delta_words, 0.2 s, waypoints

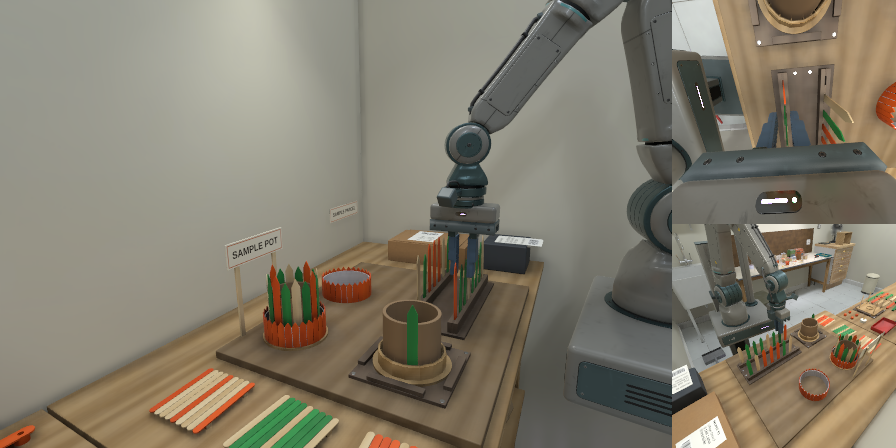R 222 239 673, 0 100 0, -85 0 52, 18. Camera 363, -1 21 98, 100 4 0

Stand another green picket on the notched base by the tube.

R right 0 close 18
